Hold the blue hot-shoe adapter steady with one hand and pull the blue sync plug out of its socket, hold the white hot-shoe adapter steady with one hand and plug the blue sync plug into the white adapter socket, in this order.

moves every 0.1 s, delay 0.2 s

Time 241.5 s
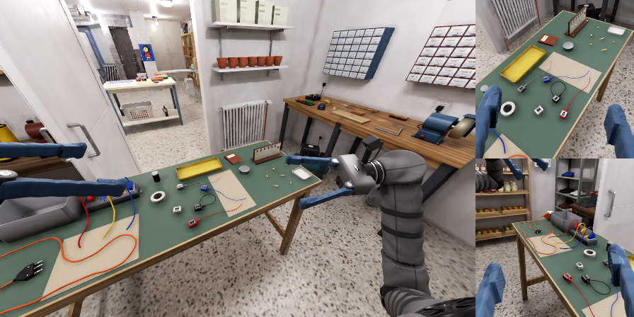C535 R532573321401514502499480598124e601632271 L432549304534559573581521446124e348564237

hold
Re508496496
Re521490489
Re532483484
Re538478480
Re539474480
Re539471480
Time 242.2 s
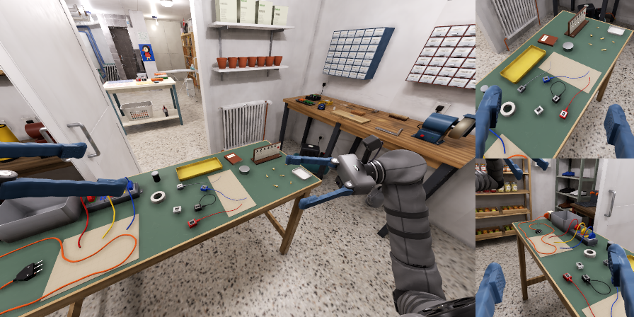C535 R532573321401514501499480598124e606629269 L432549304534559573581521446124e348564237

Re538469481
Re536466481
Re534464482
Re532463484
Re530461485
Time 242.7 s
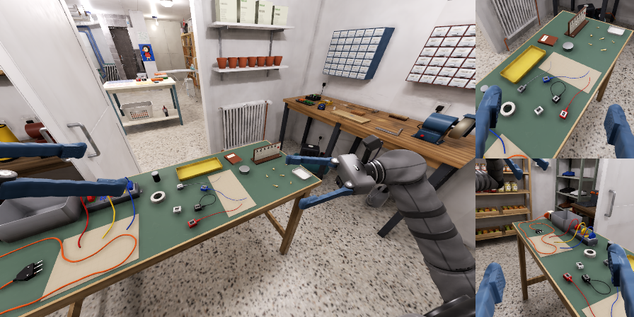C535 R532573321401514501499480598124e622617261 L432549304534559573581521446124e348564237

Re527461487
Re525460488
Re522460490
Re520461491
Re517462493
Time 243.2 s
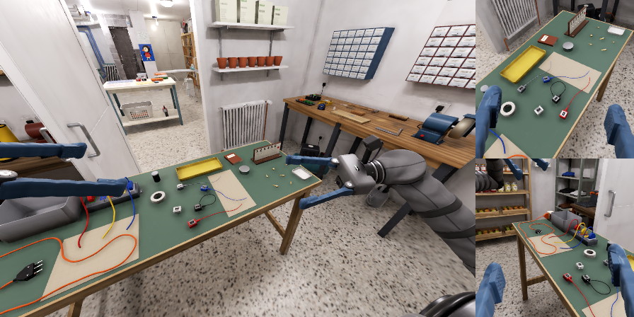C535 R532573321401514501499480598124e634602255 L432550305534559573581521446124e348564237

Re515463494
Re512465495
Re510467496
R498500502499501501500e507474498 L500501502
R496499504498502501500 L501503504500501501500
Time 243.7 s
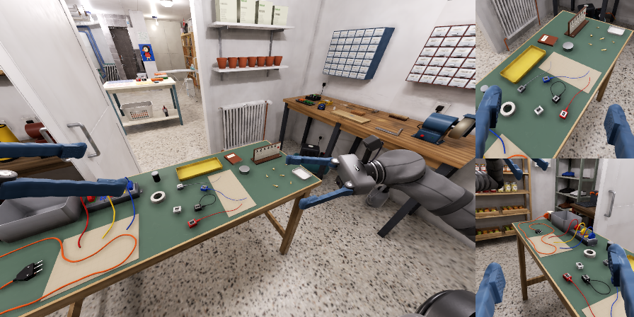C535 R532573321401514502499480598124e641586253 L432549304534559573581521446124e348564237

R491498508495505503500 L502506509499503501500
R486497513493509504500 L504510514499505502500
R480497518489512506500 L505513520498507502500
R476496522487515507500 L507517524498509503500
R474496525485517508500 L507519527498510503500
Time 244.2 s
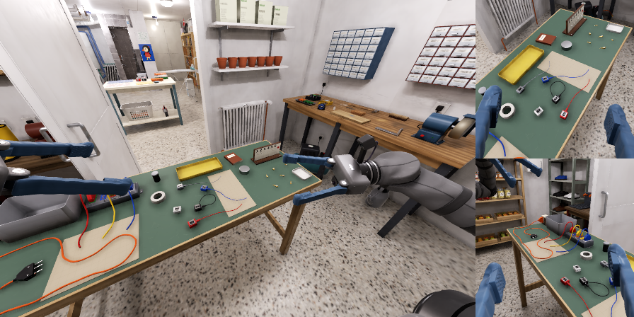C535 R529572324401511507505486599124e643579253 L433552308535560572579522443124e349565239

R473496527484518509500 L507521528498510504500
R474497528484518510500 L507521529498510504500
R474499528484518510500 L507521529498510504500
R478501525486517508500 L507519526498509503500
R483502521489514506500 L506516520498507502500
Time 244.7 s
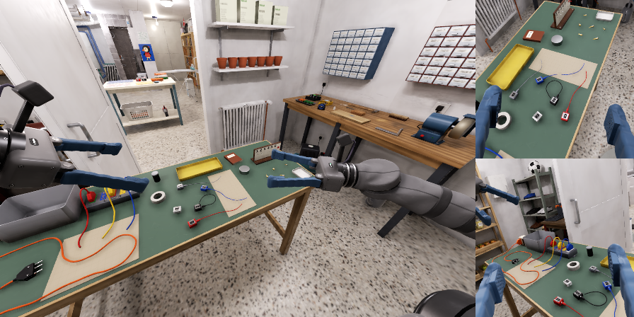C535 R518571334404503527528508596124e643575259 L436559319542564564569523432124e351569245

R488503517491512505500 L505514516499505502500
R490503514492510505500 L504512513499504501500
R490503513492509505500 L503511513499504501500
R490503514492509504500e494506517 L503511513499505501500
R489503514492509504500e492510518 L503511514499505502500
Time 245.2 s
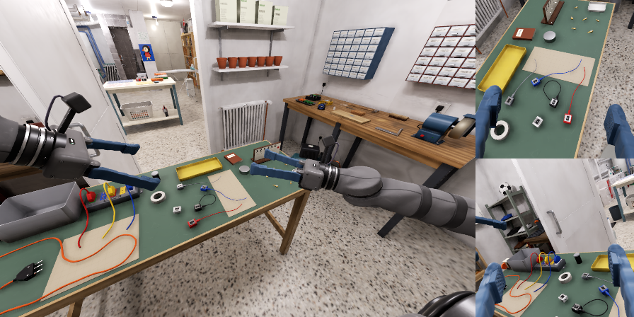C535 R512572342410500544542526587124e641570268 L438566326545567558562523425124e354572250

R489504513492509504500e491514518 L503512514499505502500
R488506515491510505500e488522521 L504513516499505502500
R486507519488513506500e482533525 L505517519499507502500
R483510521486515507500e474545530 L506521523499508503500
R481512522484517508500e467553533 L506524525498509503500
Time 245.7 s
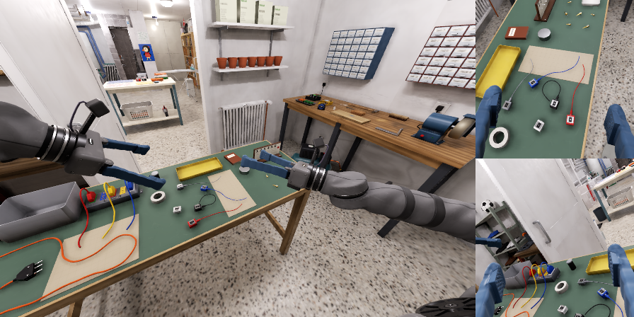C535 R508573348417500555551538577124e638575275 L439570332548569554556523420124e356574254

R481514522484517508500 L507524526498509503500
R482515522484518509500 L506524526498509503500
R483516521484518508500 L506525526498509504500
R484517520484518509500 L506525526498509504500
R484519519484518508500 L506526525498508503500
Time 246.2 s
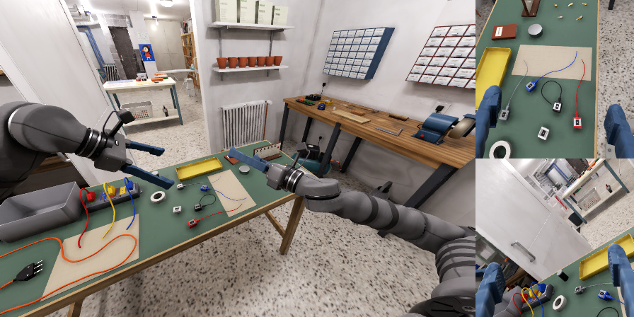C535 R500578358433505574561561551124e621599289 L442581343552573544543523412124e361577262

R485520519484518509500 L506526525498508503500
R485521517484518509500 L506526524498508503500
R485523516484518509500 L506526525499508503500
R487520513486516507500e442530510 L506523521499507503500
R491513508491511504500e468508513
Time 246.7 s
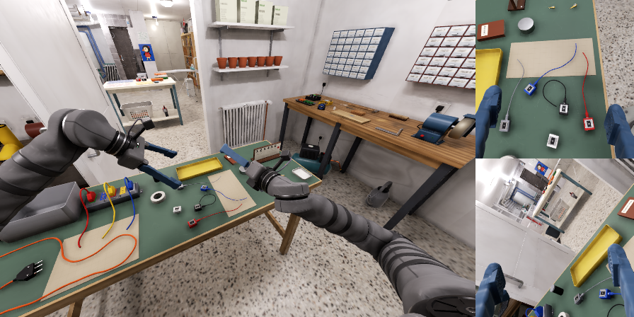C535 R495586365450515585561576523124e602615296 L445590352553577536532522408124e366578268

Re495486517 L502507506500502501500
Re513472520
R500502501499502501460e515470519 L500502502500501500460
R496509504495506503460e495487515 L501509508499503501460
R491517508490511506460 L503516515499505502460
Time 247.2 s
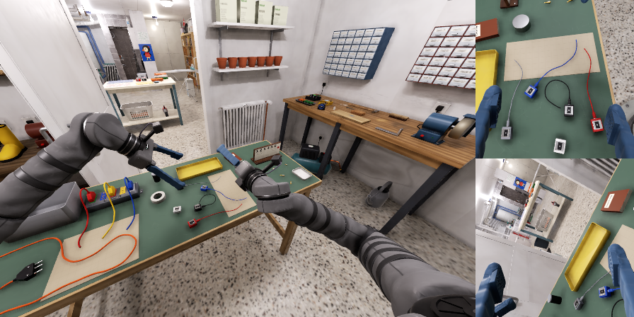C535 R492590368459521589559580508124e590618302 L446595357553578533526522406124e369578272

R486523510486514507500 L505523521498507503500
R485527510484517508460 L505526523498508503500
R484528508484518508460 L506527523498508503460
R484529507484518509500 L506528523499508503460
R483530505484518509500 L505528523499508503500
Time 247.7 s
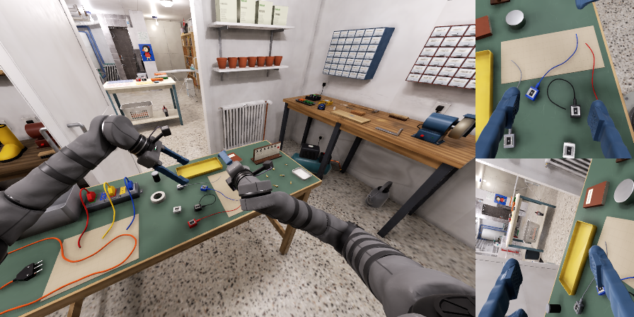C535 R488597371471532590551585487075e580619306 L447602363554580526518520404084e373578277

R483531504484518509500 L505528523499508503500
R482531502484518509500 L505528523499507503500
R482532501484518509500 L506528522498507503500
R481532500484518509500 L506528522498507503500
R480533499484518508500 L505528522499507503500
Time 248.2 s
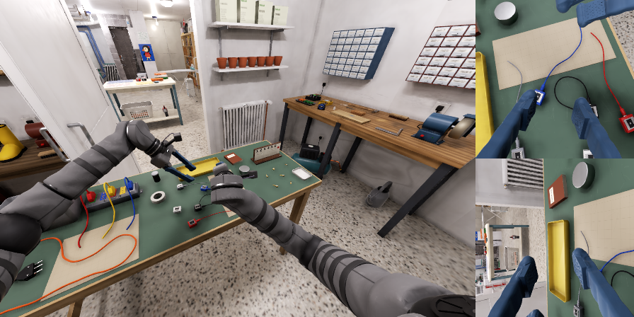C535 R481609373488549586533584457044e554629301 L449614373553583518506518402044e383578285

R479533497484518508500 L505529522499507503500
R478533496484517508500 L505529522499507503500
R480530496486516508500e459494488 L505526520499507503500
R482526496488514507500e467493492 L504523518499506503500
R485520497491511506500e476493495 L503517513499505503500
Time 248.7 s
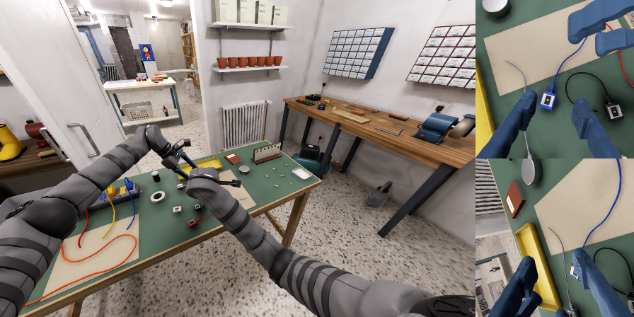C535 R473623372502567574510574433044e530632293 L452625381552585510495515401044e396576293

R489514497493508504500e482495495 L502512509
L501507505
hold
hold
hold
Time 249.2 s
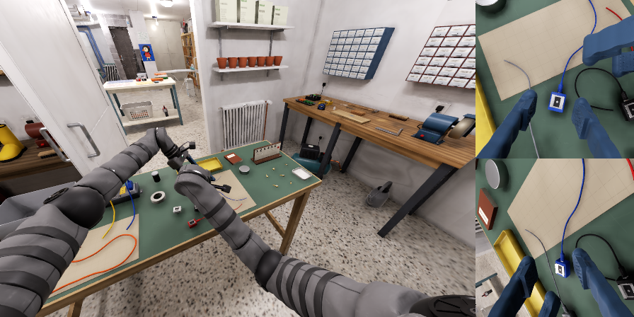C535 R468630371506575566496566425044e520629290 L453631386550586506489513402044e409574299

hold
R499503503500500500478 L501506500
R497507507 L503514500
R495514513 L505527500
R492519518501500500500 L506535500501501500500
R491524521501500499500 L505537500
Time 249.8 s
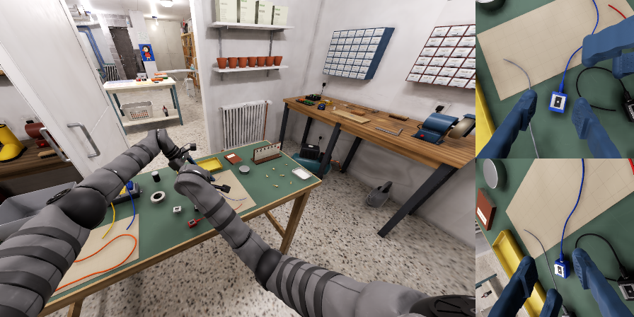C535 R467631373506575566496566425044e520629291 L453634386550587506489514402044e410575299

R491524522 L503533500
R493520519 L501523500
R495515514501500500500 L500514500
R497509508
L500503500
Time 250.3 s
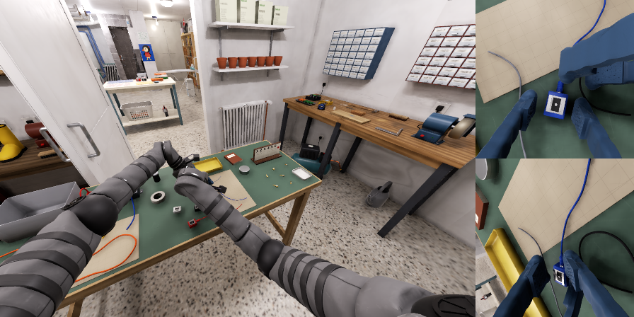C535 R464639380508575566496567426022e522626296 L455646386550586507488514402044e414581299

hold
R500500501 L500503500500499500460
L500503500500499500460
L500502500500500500460
L500502500500500500460
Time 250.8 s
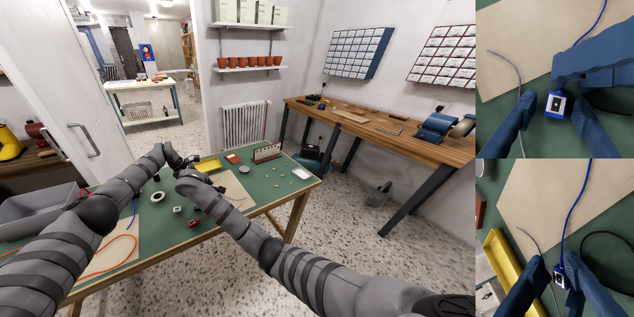C535 R463641382508574567496567426022e523626297 L455647386550586507488514402044e414581299

hold
hold
L500500500
L500499500
L500497500500498500500
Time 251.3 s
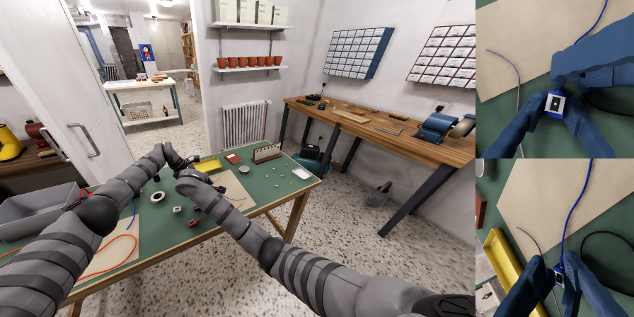C535 R463641382508574567496567426022e523625297 L455647386550586507489514402024e414581299

L500494500499496499500
L500492499498493498500
L500493499497492498500
L500495499497492498500
L500497500
hold
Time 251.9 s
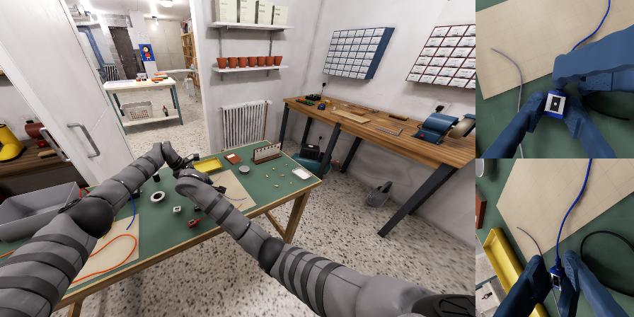C535 R463641382508574567496567426022e523625297 L455645386550586508495513401024e411582298

hold
hold
R500502501
R500503503
R501506505
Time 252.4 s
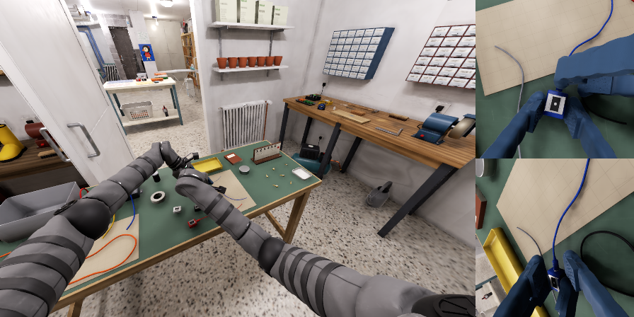C535 R463641382508574567496567426022e523626297 L455645386551585509499511401024e410582297

R502508508
R502510508500501500500
R501509508
R500507506
R500505504
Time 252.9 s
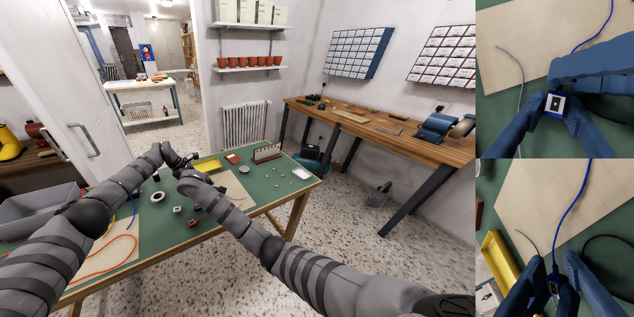C535 R464644384508574567496567426022e524625298 L455645386551586509499511401024e410582297

hold
hold
hold
R500500500500500500478
hold
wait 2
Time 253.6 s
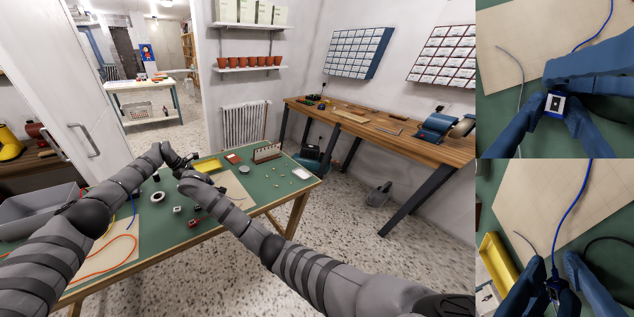C535 R464645386508574567495567426022e525625299 L455645386551585509499511401024e410582297

hold
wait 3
R500500500
R501500500
R503500500
R505500499 L499500500
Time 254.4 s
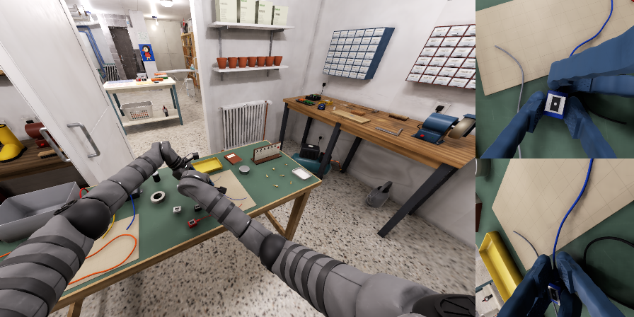C535 R464645386508574567495567426006e525624299 L455645386551586509499511401024e410582297

R507500499
R508500499
R507500500 L496500501
R506500500
R505497500 L500501500501502500500
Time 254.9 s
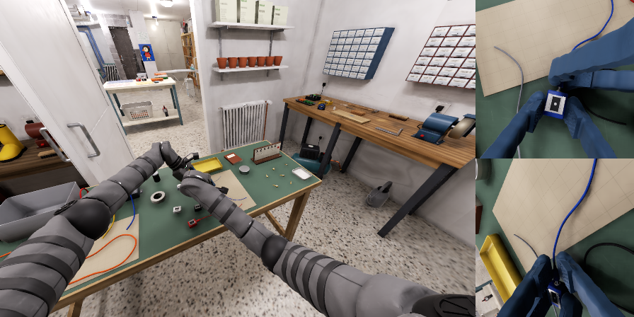C535 R466645385508574567495567426006e526625299 L454645386551585509499511401024e410582297

R507494500 L501503500502505501500
R509489499 L501506500502507501500
R511486499 L501507500502508502500
R511487499 L501507500502507502500
R509489499 L501505500501504501520
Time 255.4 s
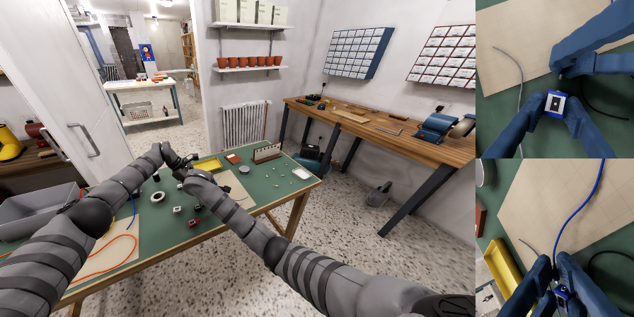C535 R469643385508574567495567426006e527626298 L454646386551586508494513401024e411582298

hold
L501502500500501500500
hold
hold
hold
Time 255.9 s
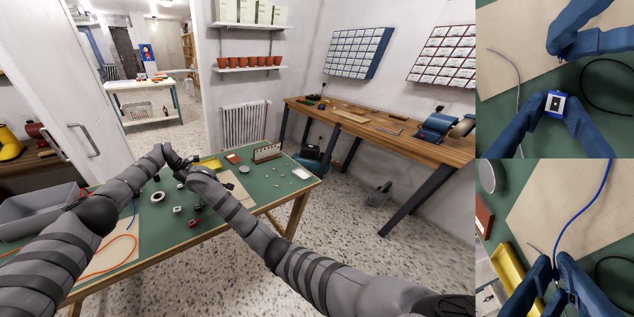C535 R471640385508574567495567426006e528627298 L454647386550586507489514402025e414581299

hold
hold
R497498497499498500500e502499502 L499499498
R493497492498497500500 L497494496499499500500
R485494484496494500500 L492487490499496499500e471507489
R478493475494491500500 L486480482498494497500
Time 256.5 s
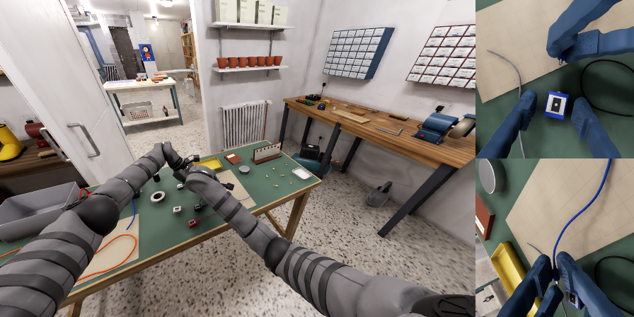C535 R471640385508574567496567426006e528627298 L455647386550586506489514402044e414581299

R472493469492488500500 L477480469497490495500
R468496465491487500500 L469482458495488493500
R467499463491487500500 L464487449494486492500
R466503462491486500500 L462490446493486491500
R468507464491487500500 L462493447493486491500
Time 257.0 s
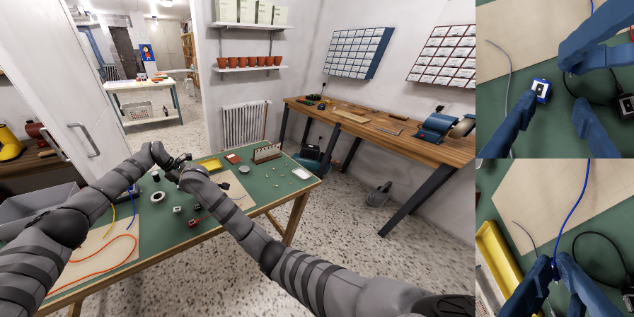C535 R463637375500579561505561421006e523627295 L448641378553585509499511401044e396585290

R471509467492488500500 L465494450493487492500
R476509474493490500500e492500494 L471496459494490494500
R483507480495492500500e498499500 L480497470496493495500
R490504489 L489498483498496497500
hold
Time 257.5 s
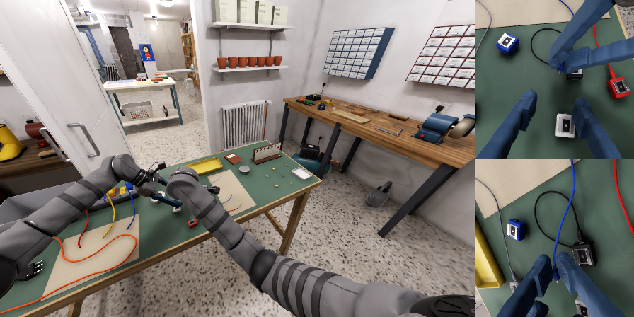C535 R450640362490586551519552417006e516628289 L434638358559580513519502402044e372592269

R498501498
hold
hold
L500504500
L500509500
L500516500
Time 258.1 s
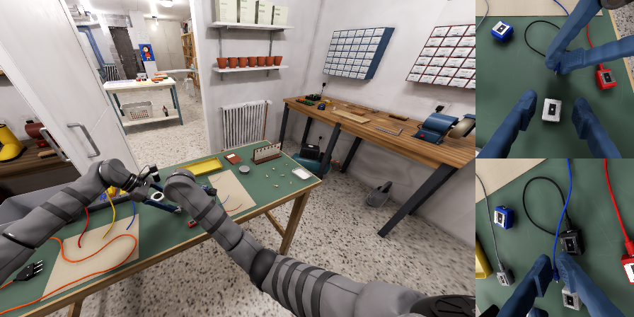C535 R447641359488587548523549416006e516627290 L431637353561578514522500402044e369593264

L500521500
L500522500
L501520500e506512499
L500515500
L500510500
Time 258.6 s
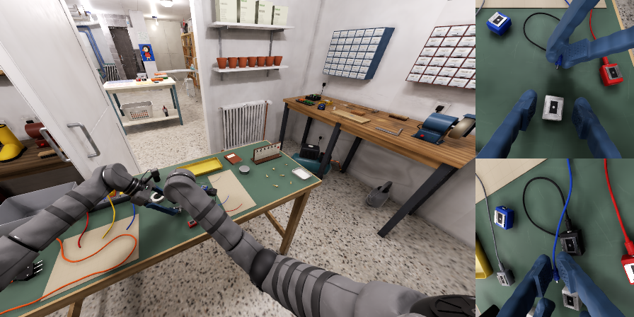C535 R448641359488587548523549416006e516628290 L431643353561578513522500402044e370595264

L500505500499500500500
hold
hold
L500500500500500500460
L500500500500500500460
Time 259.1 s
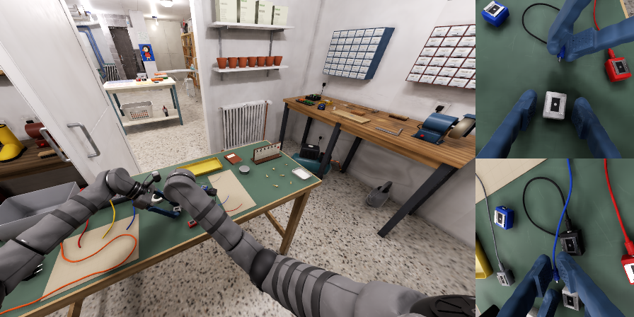C535 R448641359488587548523549416006e516628290 L431647353561578513522499402044e371598264

L500500500500500500460
L500500500500500500460
hold
hold
hold
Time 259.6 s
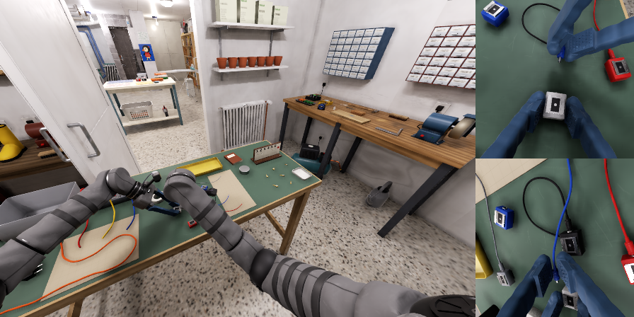C535 R448641359488587548523549416006e516628290 L431647353561578513522499402024e371598264

R498504499 L500499500
R495508498 L500497500499499499500
R490513497499500501500 L500494500499498499500
R487515496 L500493500498497498500
R488513496 L500494500498497499500
R491509497
hold
